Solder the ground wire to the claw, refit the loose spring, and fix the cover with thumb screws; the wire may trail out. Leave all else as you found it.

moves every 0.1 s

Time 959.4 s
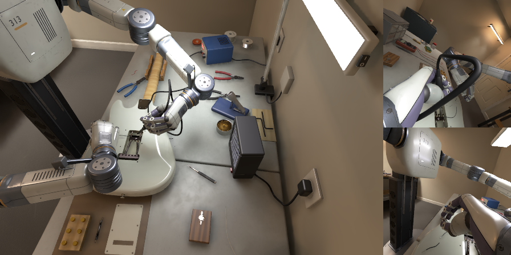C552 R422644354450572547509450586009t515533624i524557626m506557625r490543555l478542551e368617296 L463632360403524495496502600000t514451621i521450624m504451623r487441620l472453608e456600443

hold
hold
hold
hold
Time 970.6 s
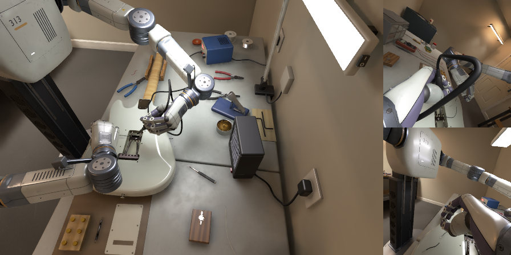C552 R422644354450572547509450586009t515533624i524557626m506557625r490543555l478542551e368617296 L463632360403524495496502600000t514451621i521450624m504451623r487441620l472453608e456600443

hold
hold
hold
hold
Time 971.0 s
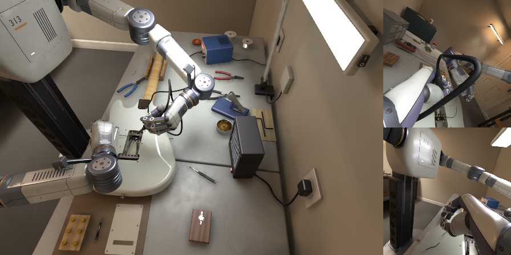C552 R422644354450572547509450586009t515533624i524557626m506557625r490543555l478542551e368617296 L463632360403524495496502600000t514451621i521450624m504451623r487441620l472453608e456600443

hold
hold
hold
hold
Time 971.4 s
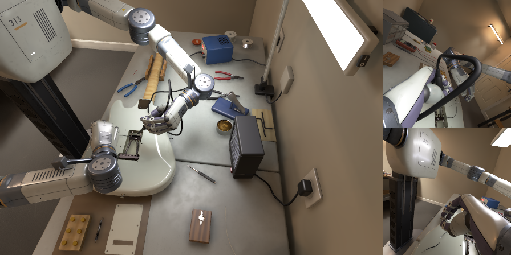C552 R422644354450572547509450586009t515533624i524557626m506557625r490543555l478542551e368617296 L463632360403524495496502600000t514451621i521450624m504451623r487441620l472453608e456600443

hold
hold
hold
hold
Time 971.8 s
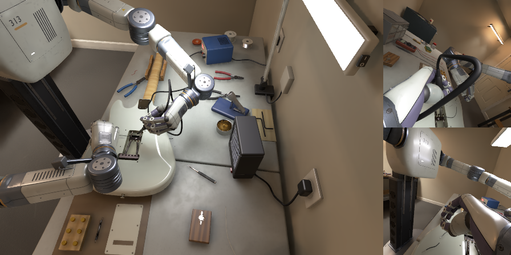C552 R422644354450572547509450586009t515533624i524557626m506557625r490543555l478542551e368617296 L463632360403524495496502600000t514451621i521450624m504451623r487441620l472453608e456600443

hold
hold
hold
hold
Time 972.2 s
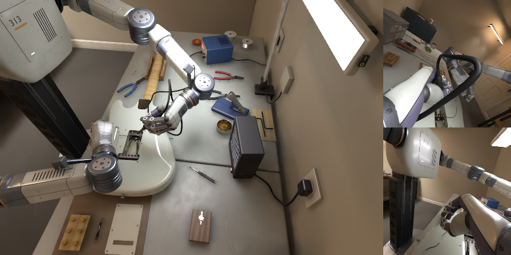C552 R422644354450572547509450586009t515533624i524557626m506557625r490543555l478542551e368617296 L463632360403524495496502600000t514451621i521450624m504451623r487441620l472453608e456600443

hold
hold
hold
hold
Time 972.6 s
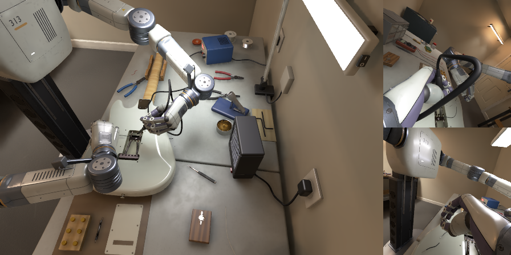C552 R422644354450572547509450586009t515533624i524557626m506557625r490543555l478542551e368617296 L463632360403524495496502600000t514451621i521450624m504451623r487441620l472453608e456600443

hold
hold
hold
hold
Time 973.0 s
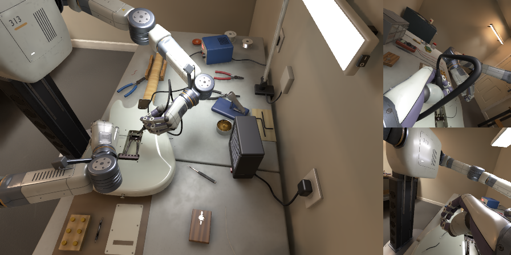C552 R422644354450572547509450586009t515533624i524557626m506557625r490543555l478542551e368617296 L463632360403524495496502600000t514451621i521450624m504451623r487441620l472453608e456600443

hold
hold
hold
hold
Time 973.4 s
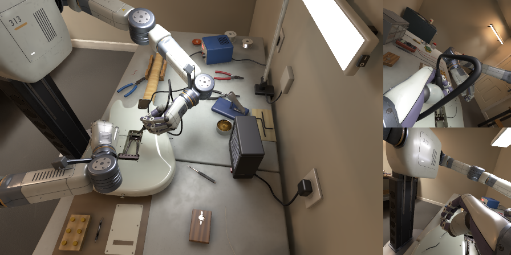C552 R422644354450572547509450586009t515533624i524557626m506557625r490543555l478542551e368617296 L463632360403524495496502600000t514451621i521450624m504451623r487441620l472453608e456600443

hold
hold
hold
hold
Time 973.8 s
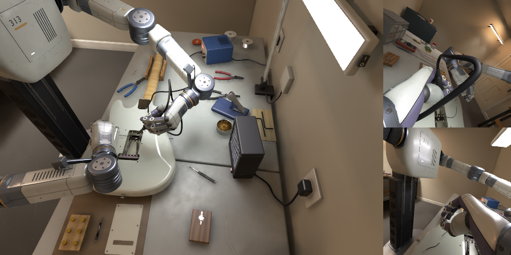C552 R422644354450572547509450586009t515533624i524557626m506557625r490543555l478542551e368617296 L463632360403524495496502600000t514451621i521450624m504451623r487441620l472453608e456600443

hold
hold
hold
hold
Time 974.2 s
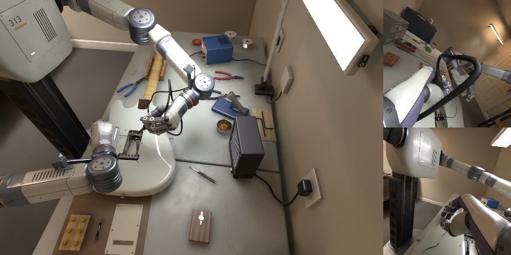C552 R422644354450572547509450586009t515533624i524557626m506557625r490543555l478542551e368617296 L463632360403524495496502600000t514451621i521450624m504451623r487441620l472453608e456600443

hold
hold
hold
hold
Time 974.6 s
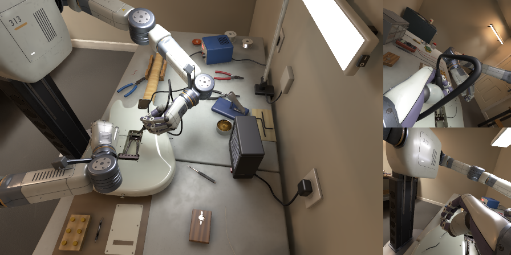C552 R422644354450572547509450586009t515533624i524557626m506557625r490543555l478542551e368617296 L463632360403524495496502600000t514451621i521450624m504451623r487441620l472453608e456600443

hold
hold
hold
hold
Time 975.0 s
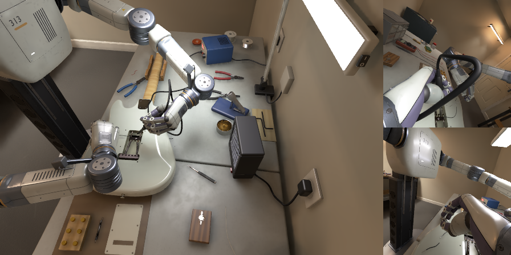C552 R422644354450572547509450586009t515533624i524557626m506557625r490543555l478542551e368617296 L463632360403524495496502600000t514451621i521450624m504451623r487441620l472453608e456600443

hold
hold
hold
hold
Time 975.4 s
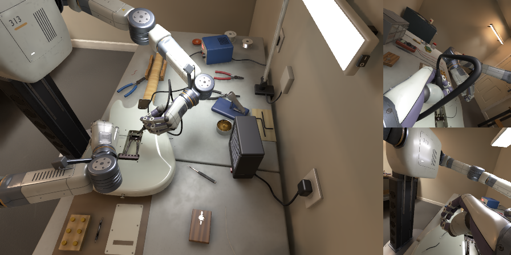C552 R422644354450572547509450586009t515533624i524557626m506557625r490543555l478542551e368617296 L463632360403524495496502600000t514451621i521450624m504451623r487441620l472453608e456600443

hold
hold
hold
hold
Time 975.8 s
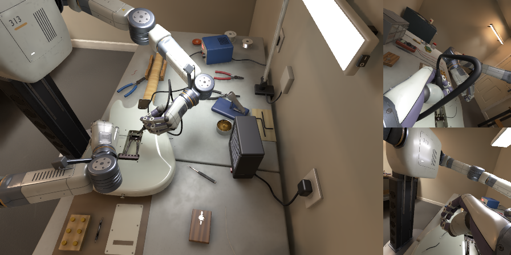C552 R422644354450572547509450586009t515533624i524557626m506557625r490543555l478542551e368617296 L463632360403524495496502600000t514451621i521450624m504451623r487441620l472453608e456600443

hold
hold
hold
hold
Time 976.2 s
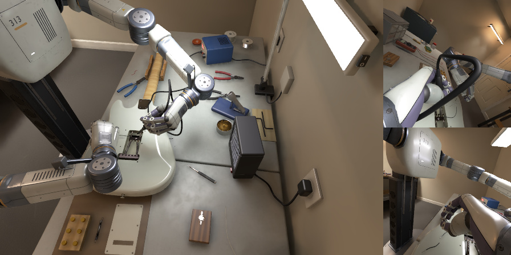C552 R422644354450572547509450586009t515533624i524557626m506557625r490543555l478542551e368617296 L463632360403524495496502600000t514451621i521450624m504451623r487441620l472453608e456600443

hold
hold
hold
hold
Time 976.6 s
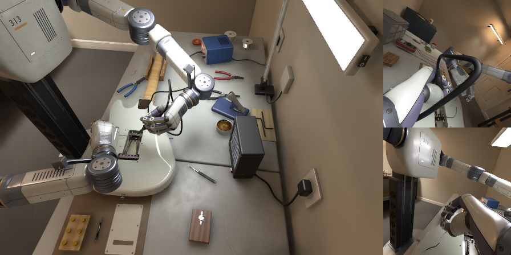C552 R422644354450572547509450586009t515533624i524557626m506557625r490543555l478542551e368617296 L463632360403524495496502600000t514451621i521450624m504451623r487441620l472453608e456600443

hold
hold
hold
hold
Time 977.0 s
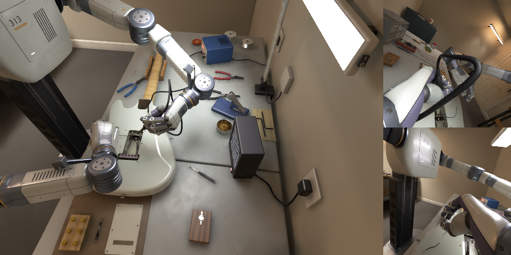C552 R422644354450572547509450586009t515533624i524557626m506557625r490543555l478542551e368617296 L463632360403524495496502600000t514451621i521450624m504451623r487441620l472453608e456600443

hold
hold
hold
hold
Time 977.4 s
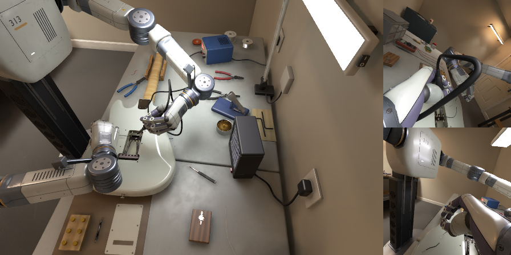C552 R422644354450572547509450586009t515533624i524557626m506557625r490543555l478542551e368617296 L463632360403524495496502600000t514451621i521450624m504451623r487441620l472453608e456600443

hold
hold
hold
hold
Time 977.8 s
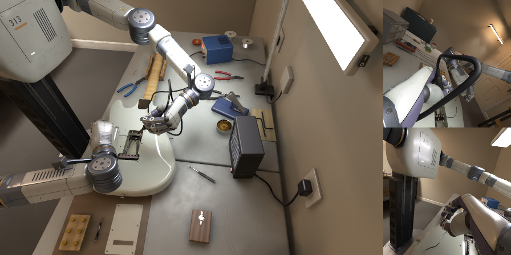C552 R422644354450572547509450586009t515533624i524557626m506557625r490543555l478542551e368617296 L463632360403524495496502600000t514451621i521450624m504451623r487441620l472453608e456600443

hold
hold
hold
hold
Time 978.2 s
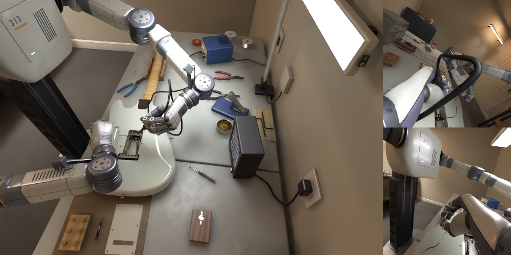C552 R422644354450572547509450586009t515533624i524557626m506557625r490543555l478542551e368617296 L463632360403524495496502600000t514451621i521450624m504451623r487441620l472453608e456600443

hold
L500503499
L499507498
L498509497
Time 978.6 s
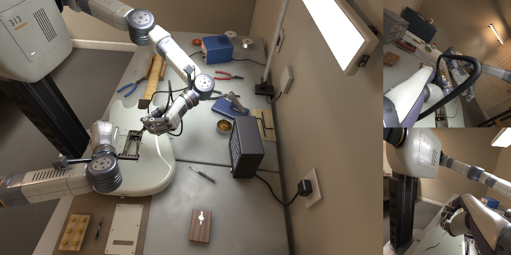C552 R422644354450572547509450586009t515533624i524557626m506557625r490543555l478542551e368617296 L463633360403524495496502600000t514451621i521450624m504451623r487441620l472453608e456601441

L498509497
L499507498
L499506499
L500504500
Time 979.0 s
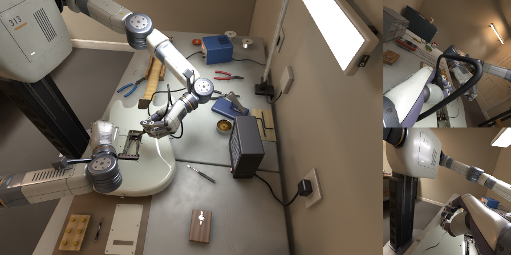C552 R422644354450572547509450586009t515533624i524557626m506557625r490543555l478542551e368617296 L463636359403524495495502600000t514451621i521450624m504451623r487441620l472453608e454603439

L499503500
L500502500
hold
hold
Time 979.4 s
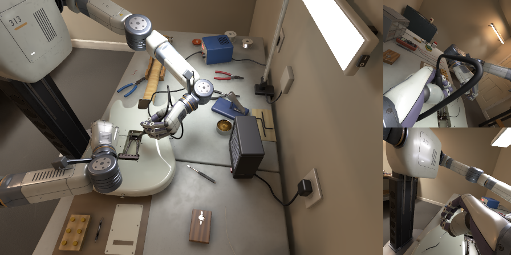C552 R422644354450572547509450586009t515533624i524557626m506557625r490543555l478542551e368617296 L463637359403524495496502600000t514451621i521450624m504451623r487441620l472453608e453604438

hold
hold
L499500500
hold
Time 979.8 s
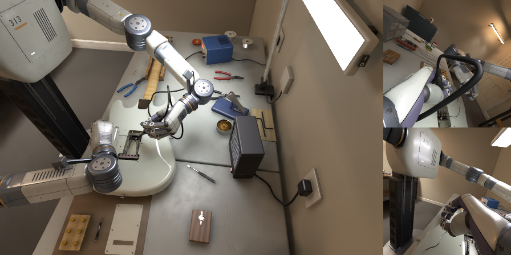C552 R422644354450572547509450586009t515533624i524557626m506557625r490543555l478542551e368617296 L463637359403524495496502600000t514451621i521450624m504451623r487441620l472453608e453604438

hold
L500500501
hold
hold
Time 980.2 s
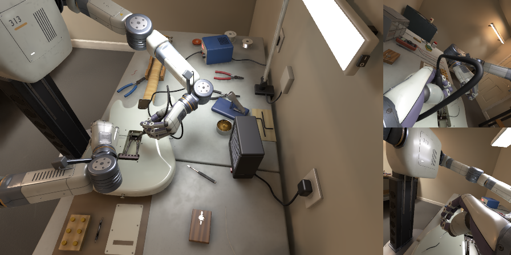C552 R422644354450572547509450586009t515533624i524557626m506557625r490543555l478542551e368617296 L463637359403524495496502600000t514451621i521450624m504451623r487441620l472453608e454604439

hold
L500499500
L500498500
L500497500
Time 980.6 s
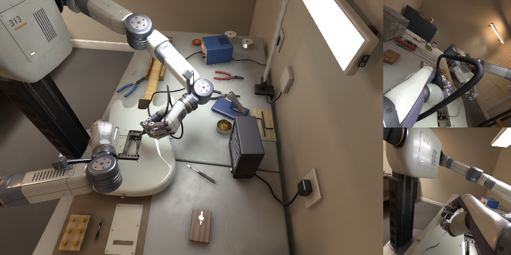C552 R422644354450572547509450586009t515533624i524557626m506557625r490543555l478542551e368617296 L463637359403524495496502600000t514451621i521450624m504451623r487441620l472453608e454603439

hold
L500498500
hold
hold
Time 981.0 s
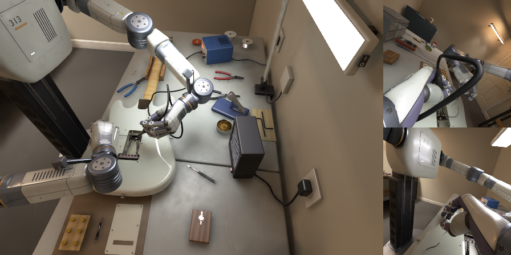C552 R422644354450572547509450586009t515533624i524557626m506557625r490543555l478542551e368617296 L463636359403524495496502600000t514451621i521450624m504451623r487441620l472453608e454603440

hold
R503504503
R507509507 L499501500
R509512510 L499501501
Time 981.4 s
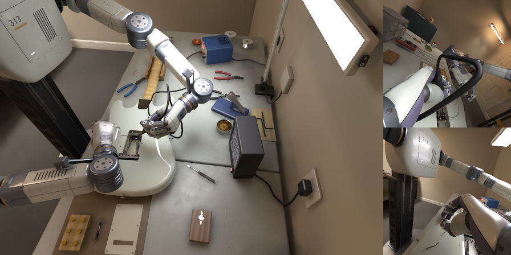C552 R423645355450572547509450586009t515533624i524557626m506557625r490543555l478542551e369618297 L462636359403524495496502600000t514451621i521450624m504451623r487441620l472453608e454603440

R510513510 L499501501
R510512508
R509511506 L499500500
R506507503 L499501500
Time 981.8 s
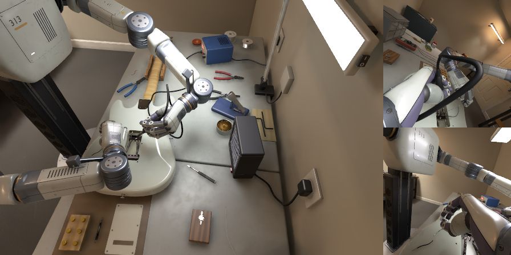C552 R427649358450572548509450586008t515533624i524557626m506557625r490543555l478542551e373621300 L462636360403524495496502600000t514451621i521450624m504451623r487441620l472453608e455603441

hold
hold
hold
R501500500
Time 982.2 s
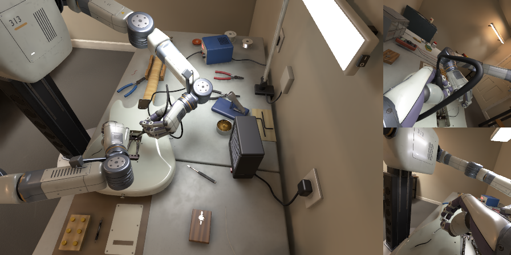C552 R427650358450572547509450586008t515533624i524557626m506557625r490543555l478542551e374621301 L462636360403524495496502600000t514451621i521450624m504451623r487441620l472453608e455603441

R502501501
R503502502
L500501500
R501501501
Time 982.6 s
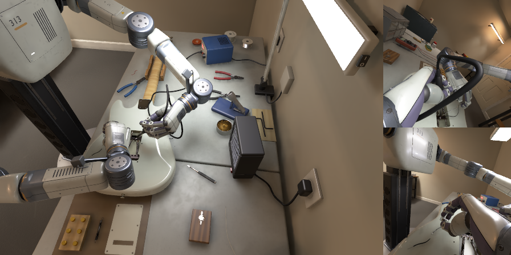C552 R428651359450572547509450586008t515533624i524557626m506557625r490543555l478542551e375622301 L462636360403524495496502600000t514451621i521450624m504451623r487441620l472453608e455603441

hold
L500501500
hold
hold
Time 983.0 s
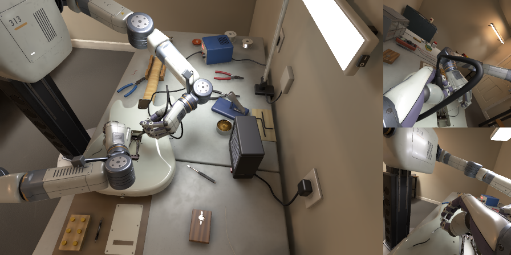C552 R428651359450572547509450586008t515533624i524557626m506557625r490543555l478542551e375622301 L462637360403524495496502600000t514451621i521450624m504451623r487441620l472453608e454603440

R500500500
hold
hold
hold
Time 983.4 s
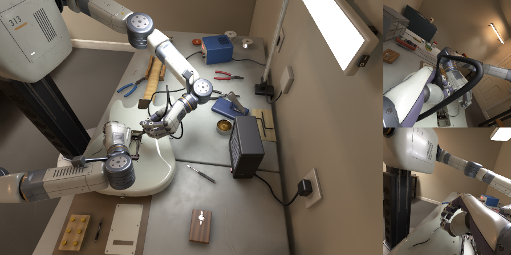C552 R428651359450572547509450586008t515533624i524557626m506557625r490543555l478542551e375622301 L462637360403524495496502600000t514451621i521450624m504451623r487441620l472453608e454603440

hold
L499499500
L499498500
hold
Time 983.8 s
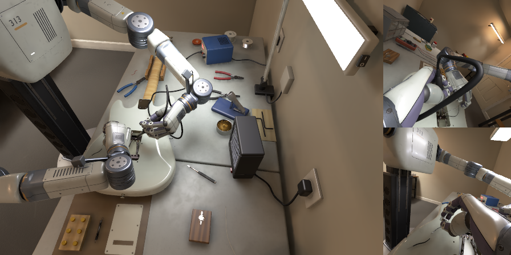C552 R428651359450572547509450586008t515533624i524557626m506557625r490543555l478542551e375622301 L462637360403524495496502600000t514451621i521450624m504451623r487441620l472453608e455603441

L500499501
hold
hold
hold
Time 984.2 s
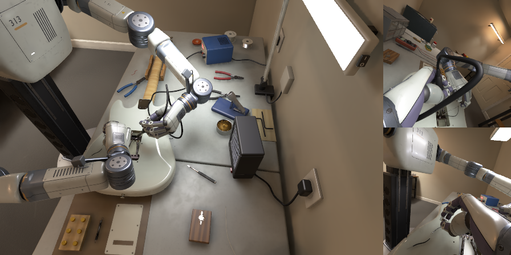C552 R428651359450572547509450586008t515533624i524557626m506557625r490543555l478542551e375622301 L462636360403524495496502600000t514451621i521450624m504451623r487441620l472453608e455603442

hold
hold
hold
L500501500
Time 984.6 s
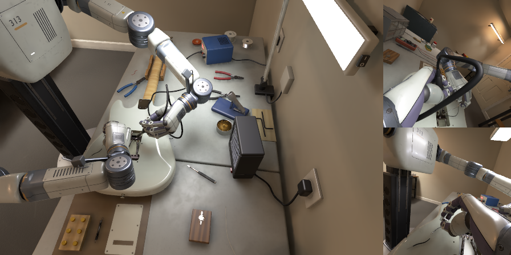C552 R428651359450572547509450586008t515533624i524557626m506557625r490543555l478542551e375622301 L462636360403524495496502600000t514451621i521450624m504451623r487441620l472453608e455603442

hold
L500501500
hold
hold
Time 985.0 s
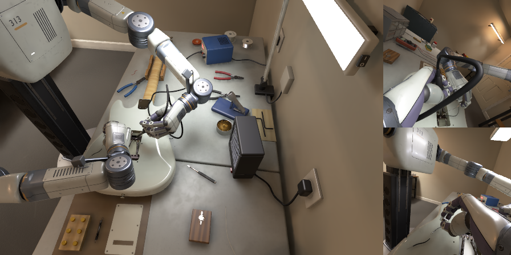C552 R428651359450572547509450586008t515533624i524557626m506557625r490543555l478542551e375622301 L462637360403524495495502600000t514451621i521450624m504451623r487441620l472453608e455603441

hold
L500501500
hold
hold
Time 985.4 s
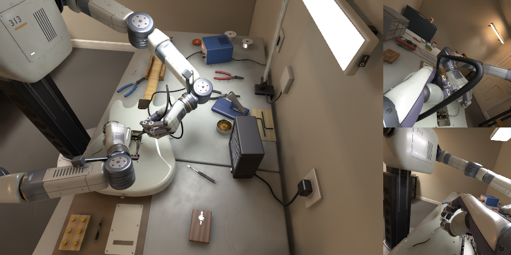C552 R428651359450572547509450586008t515533624i524557626m506557625r490543555l478542551e375622301 L462637360403524495496502600000t514451621i521450624m504451623r487441620l472453608e455603441

hold
hold
L499499500
L499498500
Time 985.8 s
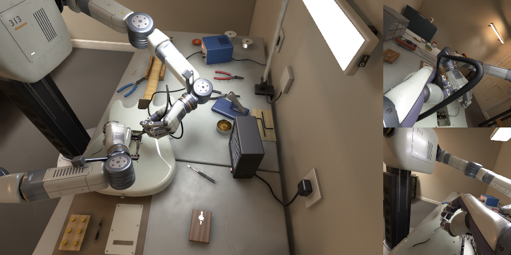C552 R428651359450572547509450586008t515533624i524557626m506557625r490543555l478542551e375622301 L462637360403524495496502600000t514451621i521450624m504451623r487441620l472453608e455603441

hold
L500498500
L501499501
L501499502
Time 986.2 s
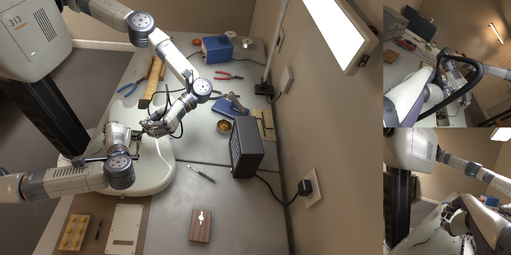C552 R428651359450572547509450586008t515533624i524557626m506557625r490543555l478542551e375622301 L462636360403524495496502600000t514451621i521450624m504451623r487441620l472453608e455603442

L501500503
L500501502
hold
L499502499
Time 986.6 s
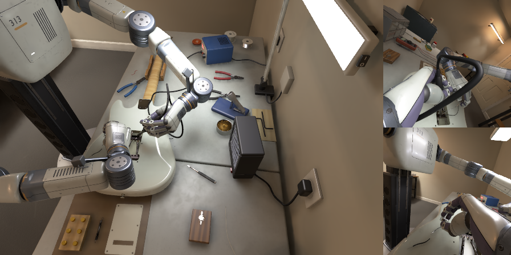C552 R428651359450572547509450586008t515533624i524557626m506557625r490543555l478542551e375622301 L462636361403524495495502600000t514451621i521450624m504451623r487441620l472453608e456603443

hold
hold
L500500499
hold
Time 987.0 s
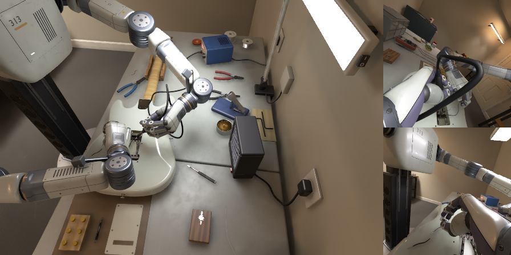C552 R428651359450572547509450586008t515533624i524557626m506557625r490543555l478542551e375622301 L462637361403524495496502600000t514451621i521450624m504451623r487441620l472453608e455603442

L500500498
hold
hold
hold
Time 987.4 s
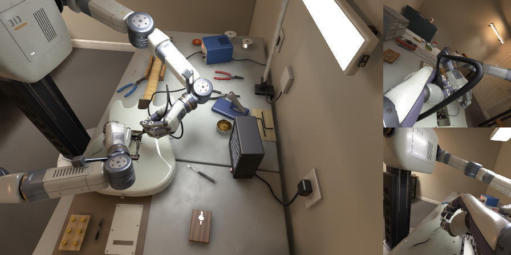C552 R428651359450572547509450586008t515533624i524557626m506557625r490543555l478542551e375622301 L462637360403524495495502600000t514451621i521450624m504451623r487441620l472453608e455603441

hold
hold
hold
hold
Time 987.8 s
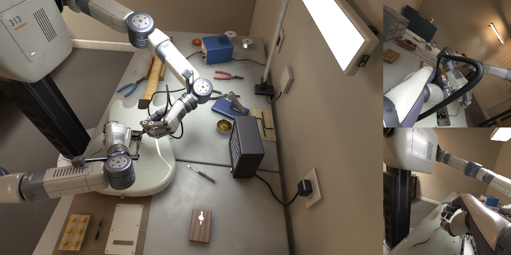C552 R428651359450572547509450586008t515533624i524557626m506557625r490543555l478542551e375622301 L462637360403524495496502600000t514451621i521450624m504451623r487441620l472453608e455603441

hold
hold
L500499500
hold
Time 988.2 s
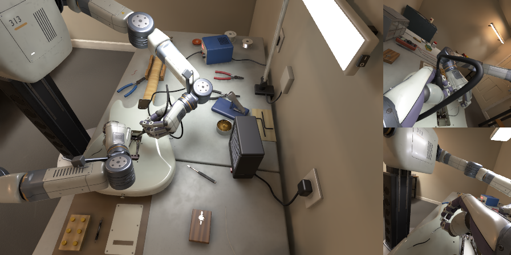C552 R428651359450572547509450586008t515533624i524557626m506557625r490543555l478542551e375622301 L462637360403524495496502600000t514451621i521450624m504451623r487441620l472453608e455603441

L499498499
hold
hold
hold
